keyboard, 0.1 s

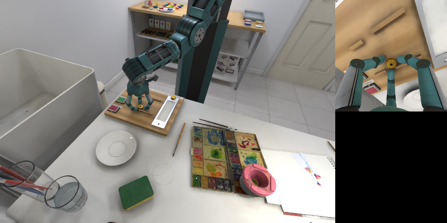R -103 504 516, 1 100 0, 15 0 -99, 36, tips 0 -26 152, 23 13 152, -23 13 152. Base. Camera 539, 4 72 69, 100 -5 0

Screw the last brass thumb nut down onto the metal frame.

> x12
